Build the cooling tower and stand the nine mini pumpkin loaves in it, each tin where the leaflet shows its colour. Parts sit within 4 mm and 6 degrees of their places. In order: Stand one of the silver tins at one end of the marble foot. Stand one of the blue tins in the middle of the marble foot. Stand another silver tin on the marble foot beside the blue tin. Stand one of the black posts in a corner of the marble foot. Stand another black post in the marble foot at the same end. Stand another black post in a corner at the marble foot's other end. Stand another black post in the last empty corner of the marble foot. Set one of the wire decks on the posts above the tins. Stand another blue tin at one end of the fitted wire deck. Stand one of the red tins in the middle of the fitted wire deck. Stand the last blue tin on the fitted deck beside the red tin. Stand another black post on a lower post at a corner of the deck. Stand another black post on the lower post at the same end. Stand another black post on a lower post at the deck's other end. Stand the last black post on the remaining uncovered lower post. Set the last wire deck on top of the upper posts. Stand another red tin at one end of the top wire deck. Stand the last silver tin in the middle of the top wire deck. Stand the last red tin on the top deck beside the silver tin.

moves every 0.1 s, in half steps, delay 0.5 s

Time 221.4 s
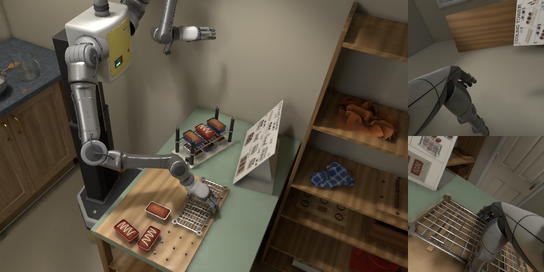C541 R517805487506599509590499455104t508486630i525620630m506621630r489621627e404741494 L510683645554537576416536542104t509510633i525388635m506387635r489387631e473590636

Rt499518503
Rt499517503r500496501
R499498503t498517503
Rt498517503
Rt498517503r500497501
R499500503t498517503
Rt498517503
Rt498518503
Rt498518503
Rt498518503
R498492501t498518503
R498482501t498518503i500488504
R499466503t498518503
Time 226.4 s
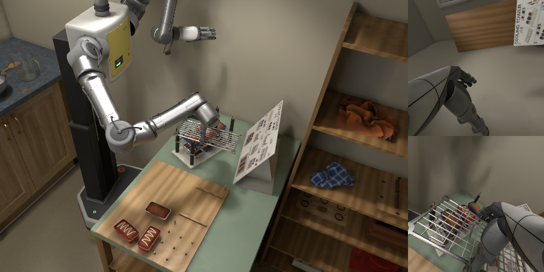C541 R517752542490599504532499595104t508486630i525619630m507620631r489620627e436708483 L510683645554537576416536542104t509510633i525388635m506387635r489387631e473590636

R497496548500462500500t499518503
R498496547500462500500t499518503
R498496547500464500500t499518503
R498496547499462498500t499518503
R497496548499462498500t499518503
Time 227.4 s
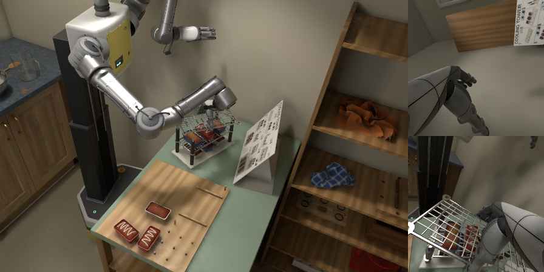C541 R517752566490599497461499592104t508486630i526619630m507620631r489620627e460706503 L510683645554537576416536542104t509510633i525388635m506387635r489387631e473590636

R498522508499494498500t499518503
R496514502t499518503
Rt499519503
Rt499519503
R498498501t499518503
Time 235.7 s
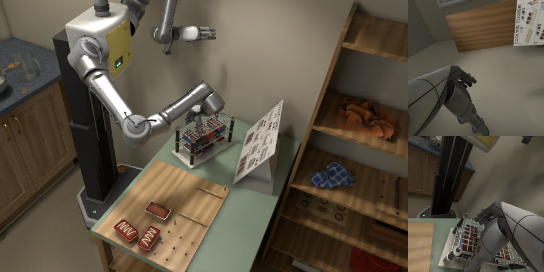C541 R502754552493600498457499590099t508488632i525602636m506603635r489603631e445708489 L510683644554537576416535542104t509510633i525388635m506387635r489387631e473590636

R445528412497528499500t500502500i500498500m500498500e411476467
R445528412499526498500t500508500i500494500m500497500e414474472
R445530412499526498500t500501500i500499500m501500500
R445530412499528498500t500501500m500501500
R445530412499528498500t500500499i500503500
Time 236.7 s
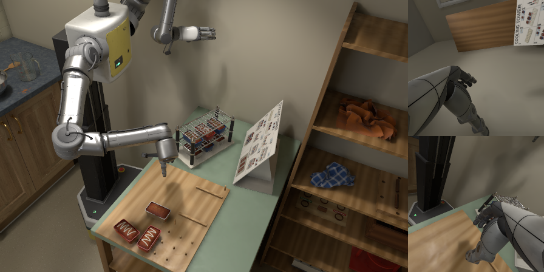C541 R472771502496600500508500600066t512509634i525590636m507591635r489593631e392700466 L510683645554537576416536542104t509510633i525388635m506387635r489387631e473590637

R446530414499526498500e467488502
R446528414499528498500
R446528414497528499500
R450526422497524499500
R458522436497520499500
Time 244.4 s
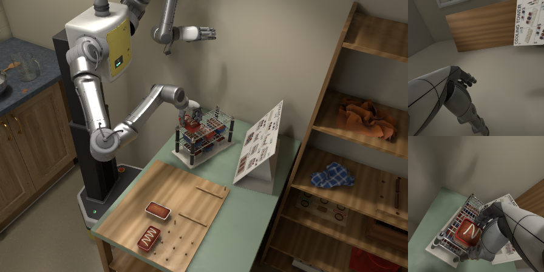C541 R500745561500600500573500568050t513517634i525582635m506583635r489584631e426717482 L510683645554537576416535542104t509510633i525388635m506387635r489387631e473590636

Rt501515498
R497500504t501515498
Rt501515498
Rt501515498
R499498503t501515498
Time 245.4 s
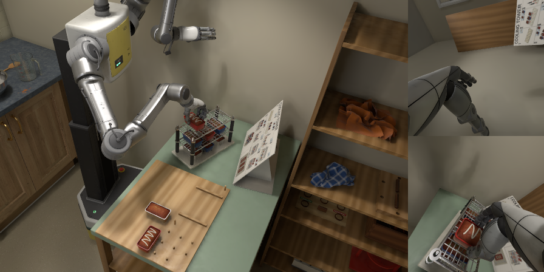C541 R503751568500600500574500567050t513517634i525582635m506583635r489584631e429722486 L510683645554537576416535542104t509510633i525388635m506387635r489387631e473590636

R498514501t500511499i500494499m500497500
R496506502t500504500i500498500m500499500r500499500
Rt500499500i500501500m500501500r500501500
hold
Ri500501500m500501500r500501500
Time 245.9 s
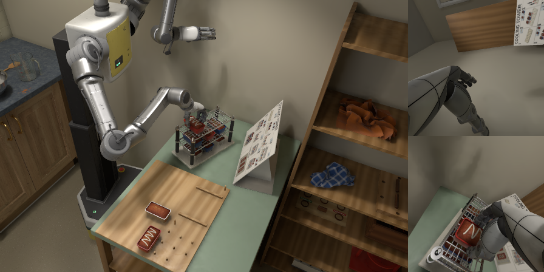C541 R504757568500600500574501567050t513517634i525582635m506583635r489584631e427724487 L510683645554537576416535542104t509510633i525388635m506387635r489387631e473590636

Rt500499500i500501500m500501500r500502500
Rt500498500i500503500m500503500r500503500
Rt499494500i500507500m500506500r500506500
Rt499496500i500506500
Rt500498500
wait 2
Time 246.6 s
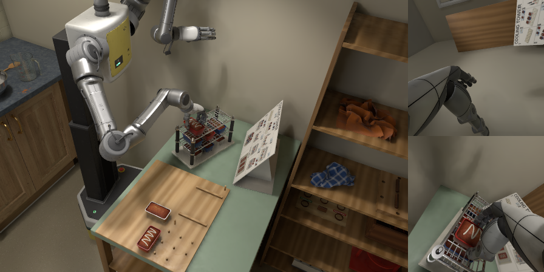C541 R503759568500600500574500567055t513514634i525585636m507585635r489586631e426725488 L510683645554537576416536542104t509510633i525388635m506387635r489387631e473590636

hold
hold
R499500503
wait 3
R496486502
R496470502
R499448503
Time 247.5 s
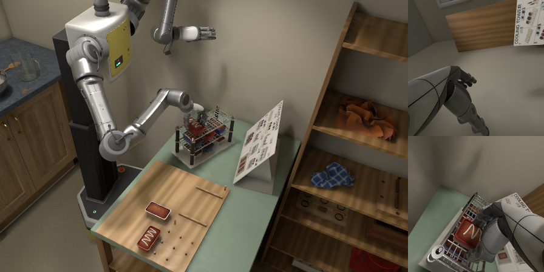C541 R503759567500600500574500567064t512511634i525591636m507590635r489591631e426725488 L510683645554537576416536542104t509510633i525388635m506387635r489387631e473590636

R498432501i500501500m500501500r500501500
R493432488500498500500
R485450469500496500500m500501500r500501500
R477482446501494502500
R472514429501492502500
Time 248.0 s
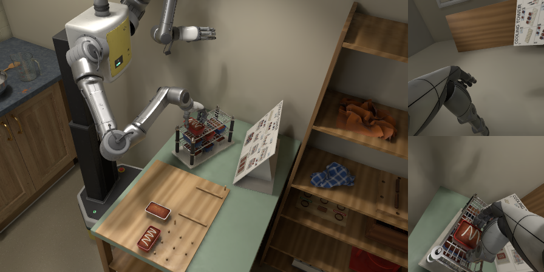C541 R503753567500600500574500567064t512511634i525591636m507590635r489591631e428723487 L510683645554537576416536542104t509510633i525388635m506387635r489387631e473590636

R468532417500490500500
R465538412500490500500
R466538409500490500500e421470464
R467538411498490501500e429470471
R467538411498490501500
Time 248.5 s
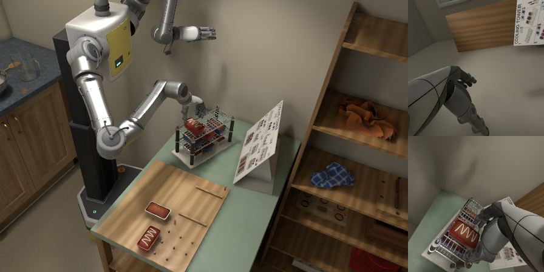C541 R499745556500600500571500571065t512511634i525592636m507591635r489592631e422713477 L510683645554537576416536542104t509510633i525388635m506387635r489387631e473590636

R465538412500490500500
R464538410500490500500
R466536409498490501500
R466536409498490501500
R464538410498490501500
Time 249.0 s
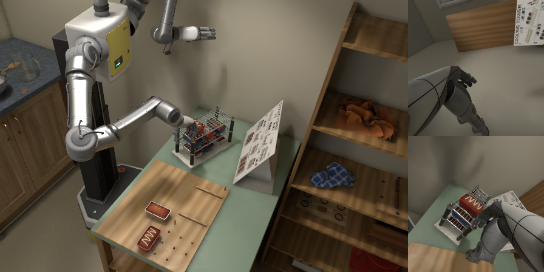C541 R490755531500600500563500577065t512511634i525592636m507591635r489592631e400704468 L510683645554537576416536542104t509510633i525388635m506387635r489387631e473590637

R467538411498490501500
R467536411498490501500
R465538412498490501500
R464538410498490501500
R465538412498490501500
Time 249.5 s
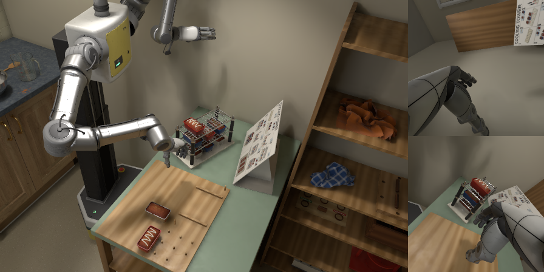C541 R481766506500600500556500583065t512511634i525592636m507591635r489592631e387695464 L510683644554537576416536542104t509510633i525388635m506387635r489387631e473590637

R468540417498490501500
R476546436498492501500
R483550457498494501500
R490542478
R496530493
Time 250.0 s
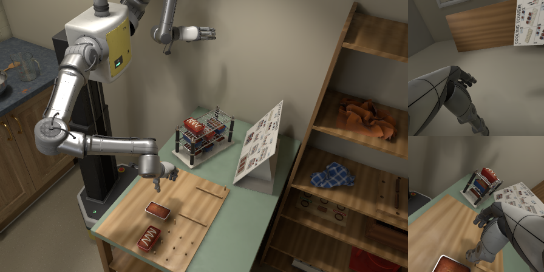C541 R473776483500600500549500587065t512511634i525592636m507591635r489592631e382694464 L510683645554537576416536542104t509510633i525388635m506387635r489387631e474590637

R498516501
R498508505
R497502504
hold
hold
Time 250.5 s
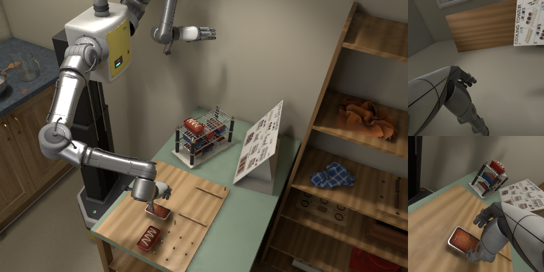C541 R468788470499600500544500590065t512511634i525592636m507591635r489592631e384701466 L510683644554537576416535542104t509510633i525388635m506387635r489387631e474590637

hold
R498508501499500498500
R496520502
R497534504
R497542504
R499536503
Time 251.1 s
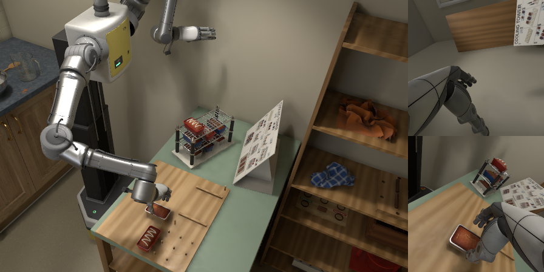C541 R468790470499600500544501590065t512511634i525592636m507591635r489592631e384703467 L510683644554537576416536542104t509510633i525388635m506387635r489387631e474590637

R499522503
R499508503
hold
hold
Rt500502500i500499500m500498500r500498500
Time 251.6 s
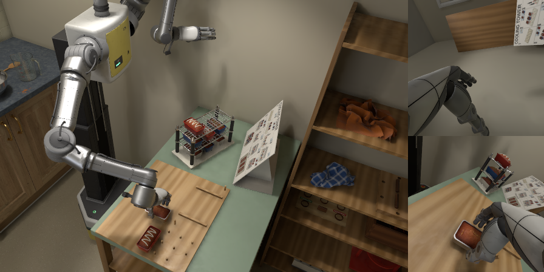C541 R468799470500600500544500590065t512511634i525592636m507591635r489592631e386708468 L510683645554537576416536542104t509510633i525388635m506387635r489387631e473590637

Rt501505500i500495500m500495500r500495500
R498498501502500499500t501508500i500492500m500492500r500492500
Rt502509500i500490500m500495500r500495500
Rt501504500i500495500m500495500r500495500
Rt500501500i500499500m500499500r500494500
Rt500507499i499497499m500498499r500497500
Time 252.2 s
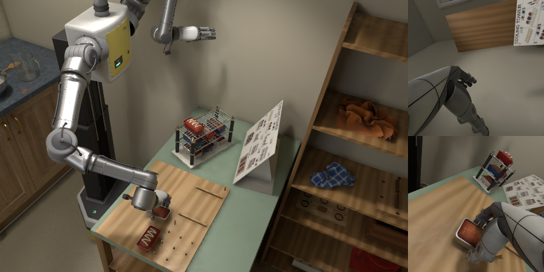C541 R468801470500600499544500590065t512511634i525591636m507591635r489592631e386710469 L510683645554537576416536542104t509510633i525388635m506387635r489387631e474590637

Rt501513498i499494499m500498499
Rt501515498i499493499m500497499
Rt501515498i500492499m500495499
Rt501515498
Rt501515498
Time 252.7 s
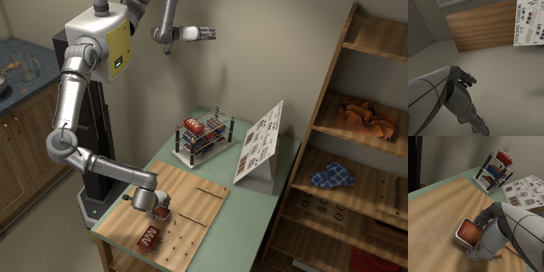C541 R468801470500600500544499590052t513516634i525584636m507584636r489583632e386710469 L510683645554537576416536542104t509510633i525388635m506387635r489387631e474590637

Rt501515498
Rt501515498i499492499
Rt501515498r500497499
R499496503t501515498
R499494503t501515498r500498499
Rt501515498r500498500
Rt501515498
Rt501515498r500498500
Rt500515498
R498490501t500515498
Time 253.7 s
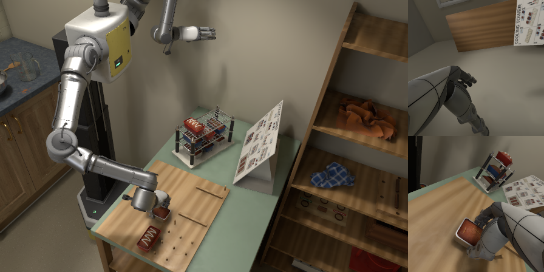C541 R468801470500600500544500590050t513518634i525583635m507583635r489584631e386710469 L510683645554537576416536542104t509510633i525388635m506387635r489387631e473590637

R499478503t500515498
R499458503t500515498e496472489
R498434505t500515498
R504420516t500515498
R513422536500502500500t500515498
R523432558500506500500t500515498
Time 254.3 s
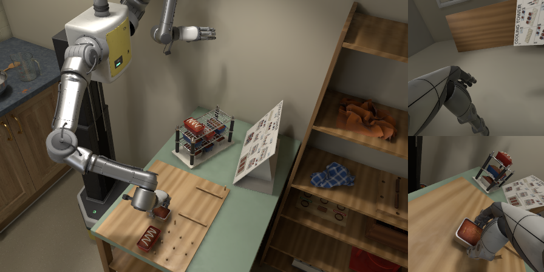C541 R468800469500600500544500590050t513518634i525583635m507583635r489584631e386710469 L510683645554537576416535542104t509510633i525388635m506387635r489387631e473590637

R532442574500508500500t500515498
R537450584500508500500t500515498
R539452588502508499500t500515498e521490497
R538452589502508499500t500515498
R537450587502508499500t500515498i500492499
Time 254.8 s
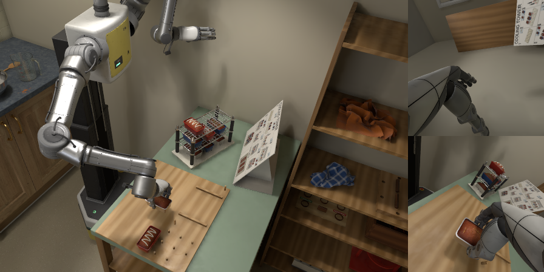C541 R469784473500600500544500590050t513518634i525583635m507583635r489584631e383699465 L510683644554537576416536542104t509510633i525388635m506387635r489387631e473590637

R536452590502508499500t500515498m500496500
R536452590499508498500t500515498
R538450589499508498500t500515497
R539450591502508499500t500515497
R538452589502508499500t500515497
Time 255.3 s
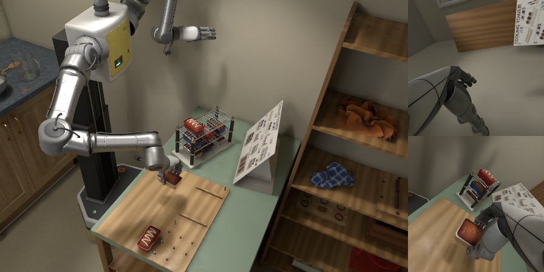C541 R479771494500600500551500586050t513518634i525583635m507583635r489584631e386695464 L510683645554537576416535542104t509510633i525388635m506387635r489387631e474590636

R538450589502510499500t500515498
R536452590500510500500t500515498
R536452590500508500500t500515498
R538450589501508497500t500515498
R538450589501508497500t500515498
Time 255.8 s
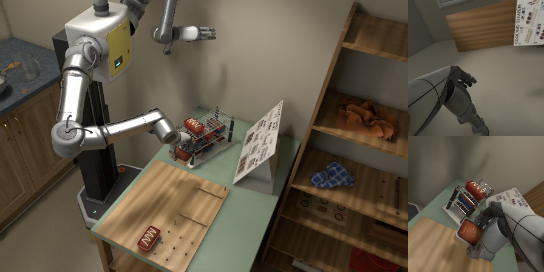C541 R490758518500600499558500582050t513518634i525583635m507583636r489584631e397698465 L510683645554537576416536542104t509510633i525388635m506387635r489387631e474590636

R538450589502508499500t500515498
R536452590500508500500t500515498
R538452589500508500500t500515498
R539454591502508499500t500515498
R538468589501508497500t500515498
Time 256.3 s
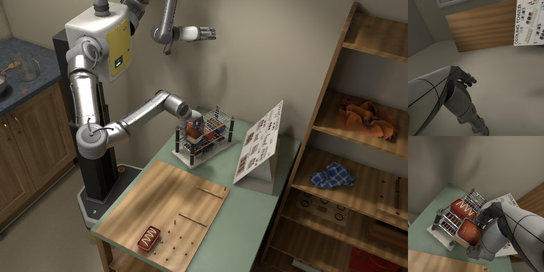C541 R501746542500600500564500577050t513518634i525583635m507583636r489584631e415704471 L510683645554537576416536542104t509510633i525388635m506387635r489387631e474590636

R536492590499508498500t500515498
R530520575499506498500t500515498m499495499
R518546549501504497500t500515498
R506554524502502499500t500515498
R499544507t500515498
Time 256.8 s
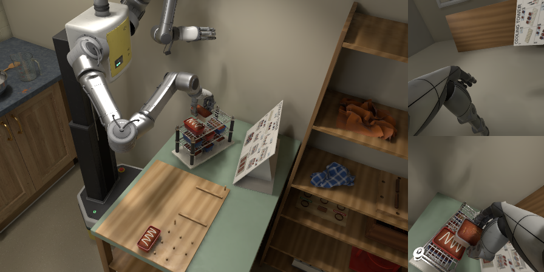C541 R513732568500600500571500571050t513518634i525583635m507583636r489584631e443707487 L510683645554537576416535542104t509510633i525388635m506387635r489387631e473590636

R496528502t500515498
R497514499t500515498
R498504501t500515498
Rt500515498
Rt500515498
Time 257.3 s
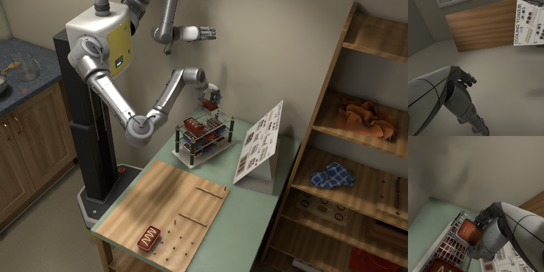C541 R519741582500600500574500568050t513518634i525583635m506583636r489584631e449715497 L510683645554537576416536542104t509510633i525388635m506387635r489387631e473590636

R496498502t499515497
Rt499515497
Rt499515498
Rt499515498
R498500501t499515498
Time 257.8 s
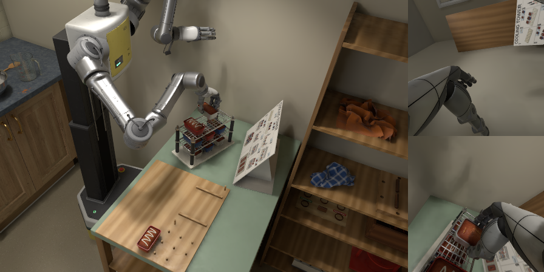C541 R519744581501600500574499568050t513518634i525583635m506583636r489584631e448716497 L510683645554537576416536542104t509510633i525388635m506387635r489387631e473590636

Rt499515498
Rt499515498
Rt499515498i499492499m500496499
Rt499515498
R496498502498500501500t499515497
R497506504t499515497
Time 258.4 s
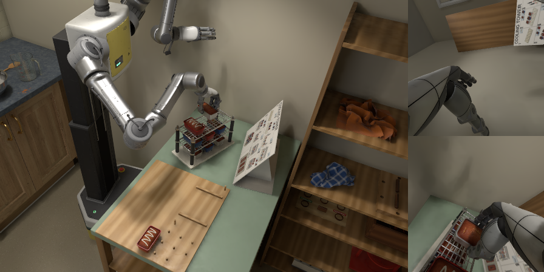C541 R519744581501600500574499568050t513518634i525583635m506583636r489584631e448716497 L510683645554537576416536542104t509510633i525388635m506387635r489387631e473590636

R496516505t499515497
R496532505t499515498
R497544504t499515498
R496546502t499515498
R496538502t499515498
R497524504t499515498
R499514503t499511498i500494499m500497499
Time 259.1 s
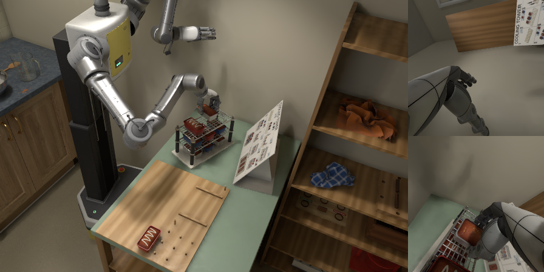C541 R519747581500600500574500568050t513518634i525583635m506583635r489584631e448717497 L510683645554537576416536542104t509510633i525388635m506387635r489387631e473590636

R498508501t500504500i500498500m500499500r500499500
Rt500499500i500501500m500501500r500501500
hold
Ri500501500m500501500r500501500
Rt500499500i500501500m500501500r500502500
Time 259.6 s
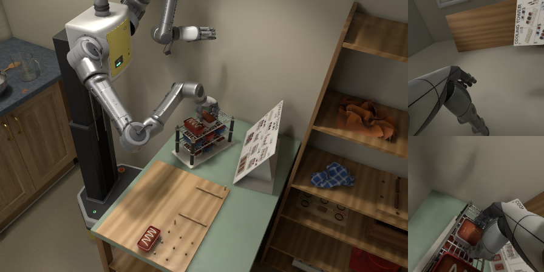C541 R519758582500600500574500568050t513518634i525583635m506583635r489584631e444723499 L510683645554537576416536542104t509510633i525388635m506387635r489387631e473590636

Rt500498500i500503500m500503500r500503500
Rt499494500i500506500m500506500r500506500
Rt499496500
Rm500503500
hold
hold
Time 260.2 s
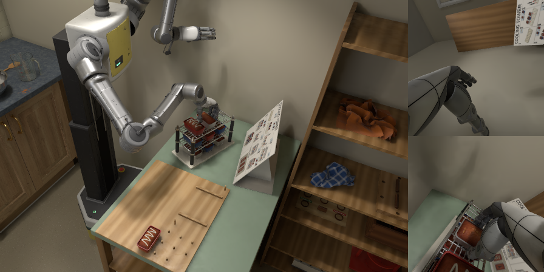C541 R519758581500600500574500568054t513515634i525585635m506585636r489586631e444723499 L510683645554537576416536542104t509510633i525388635m506387635r489387631e473590636

R497484504
R497468504
R498444501
R496426497500502500500t500499500i500501500m500502500r500502500
R490432482498512501500t499495500i500505500m500505500r500505500
R483454461498522501500t499492500i500508500m500508500r500508500
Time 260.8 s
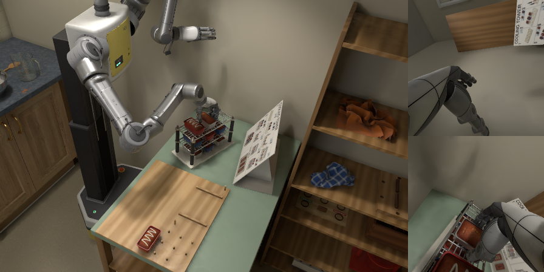C541 R519758581500600500574500568064t512511634i525591635m506591635r489591631e444723499 L510683645554537576416536542104t509510633i525388635m506387635r489387631e473590636

R474488437500534500500t498490500i500510500m500510500r500510500
R469514419500544500500t498490500i500510500m500510500r500510500
R463530408500550500500t498489500i500511500m500511500r500510500
R463534404500554500500t498490498i500510499m500511499r500510499
R462536402498554501500t499491497i500509497m500510498r500510498
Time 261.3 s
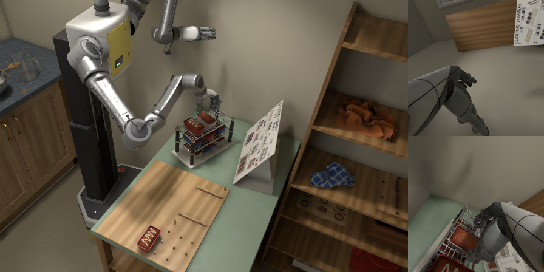C541 R518744580500600499576500565068t512509634i525593635m506593635r489594632e447717496 L510683645554537576416536542104t509510633i525388635m506387635r489387631e473590636

R463536404498554501500
R463536404498556501500
R462536402498556501500
R462536402498554501500t500499500
R461536400498554501500e435512490
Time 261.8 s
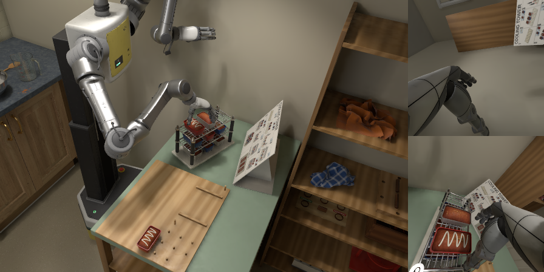C541 R509748555500600500597500524104t509491633i525611635m506612635r488612631e424723485 L510683644554537576416536542104t509510633i525388635m506387635r489387631e473590636

R461536400498556501500e442508493
R462534402498556501500
R462534402496554502500
R462536402496554502500
R462536402498556501500
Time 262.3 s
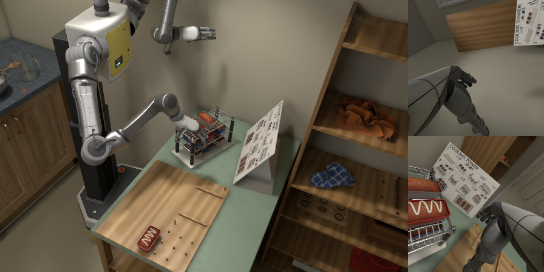C541 R499758528500600501596501473104t508486631i525616633m506616634r488616630e404728482 L510683645554537576416535542104t509510633i525388635m506387635r489387631e473590636

R462536402498556501500e469508506
R461536400498556501500e475506505
R462534402498554501500e482510508
R462536402498554501500e487514509
R462534402496554502500e494512510
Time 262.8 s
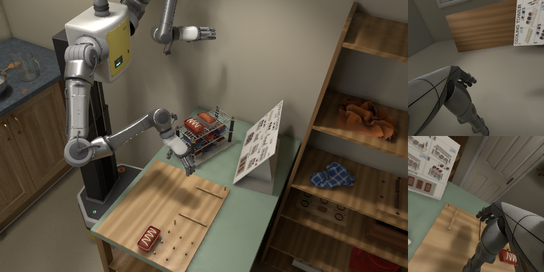C541 R490766503499600501574501433104t508486631i525616633m506616634r488616630e392731482 L510683645554537576416536542104t509510633i525388635m506387635r489387631e474590636

R462534402496556502500e503512510
R461536400498556501500e508510510
R462536402498556501500e514510508
R463534404498554501500e523508508
R466530414496548502500e526506506
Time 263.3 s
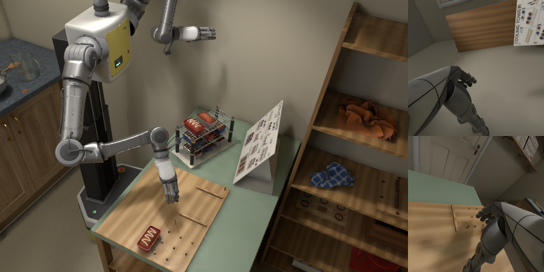C541 R479777474500600502527502404104t508486631i525616633m506616634r488616630e384734484 L510683644554537576416536542104t509510633i525388635m506387635r489387631e473590637

R468524426496542502500e528504505
R477518446497532499500e524502503
R485512465497520499500
R490506482498512501500
R493502492
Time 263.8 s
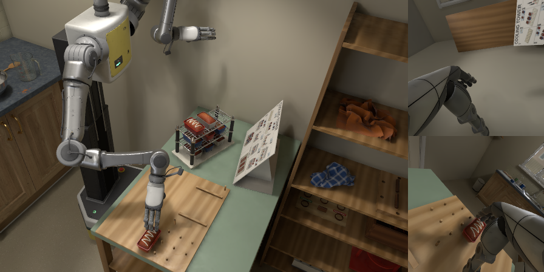C541 R471785449500600502481502402104t508486631i525616633m506616634r488616630e387735485 L510683645554537576416536542104t509510633i525388635m506387635r489387631e474590636

R497500499500502500500
hold
hold
hold
hold
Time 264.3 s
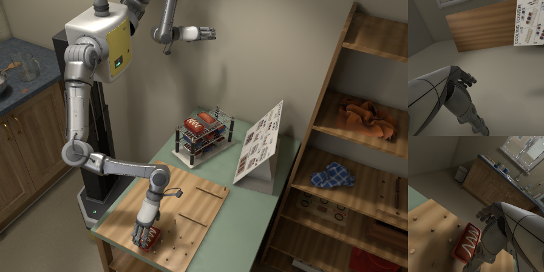C541 R466790436500600501457501410104t508486631i525616633m506616634r488616630e392736486 L510683645554537576416536542104t509510633i525388635m506387635r489387631e474590636

hold
R499496503
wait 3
Re501488490
Re498468471
R499496503e497450458
Re499444457
Re503440460
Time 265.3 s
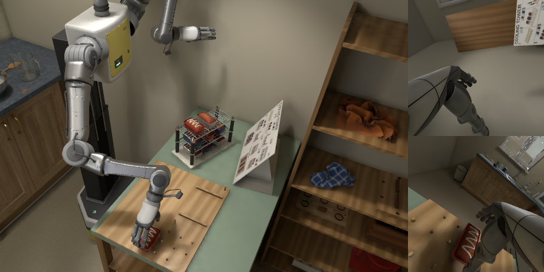C541 R466790435500600501456501410104t508486631i525616633m506616634r488616630e392736486 L510683645554537576416536542104t509510633i525388635m506387635r489387631e474590636

R496496502500500500500e506450469
Re506474485
R499496503
hold
hold
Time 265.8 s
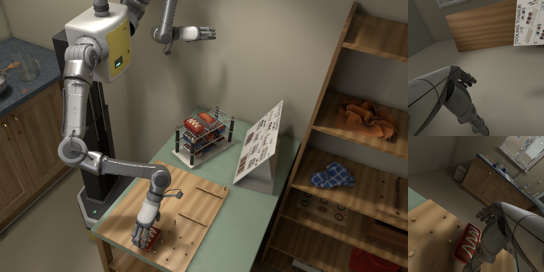C541 R466790435500600501456501410104t508486631i525616633m506616634r488616630e391723476 L510683644554537576416536542104t509510633i525388635m506387635r489387631e473590637

R498508501
R498520501
R499534503
R499542503497500499500
R499536503
R499522503
